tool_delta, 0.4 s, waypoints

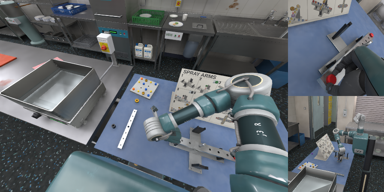R 141 570 140, 1 100 0, 100 -1 8, 10, tips 17 28 124, 16 61 125, 7 45 62, -10 43 56, -22 42 51. Base. Head 18 54. Camera 646, 0 81 59, 100 0 0

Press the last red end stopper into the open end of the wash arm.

R502500500499501500490t501512497i501490497m500500500r500500500l500500500 B499501500
